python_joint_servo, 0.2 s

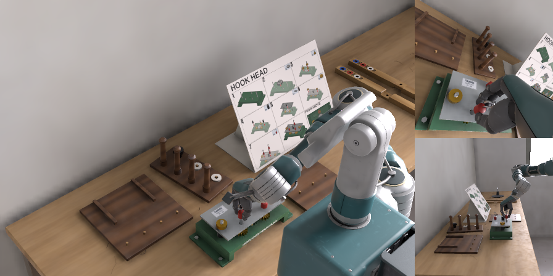R joints 84 44 -106 138 -141 97 -63, 409 -97 123, 0 0 -100, 94 -34 0, 9, tips 14 32 124, 24 57 126, 6 54 126, -10 43 56, -22 42 51. Torso joints 714. Base. Camera -320 701 1300, 56 -51 -65, -66 -75 2
arm.servo_j([1.461, 0.771, -1.846, 2.402, -2.469, 1.687, -1.105])
arm.gripper.move(0.009)
arm.move_thumb(0.014, 0.032, 0.124)
arm.move_index(0.024, 0.057, 0.126)
arm.move_middle(0.006, 0.054, 0.126)
arm.move_ring(-0.010, 0.043, 0.056)
arm.move_little(-0.022, 0.042, 0.051)
torso.move(0.714)
base.move(0.000, 0.000, 0.000)

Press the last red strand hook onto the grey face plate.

arm.servo_j([1.441, 0.766, -1.876, 2.416, -2.546, 1.707, -1.074])
arm.gripper.move(0.000)
arm.move_thumb(0.017, 0.042, 0.121)
arm.move_index(0.022, 0.048, 0.123)
arm.move_middle(0.006, 0.051, 0.125)
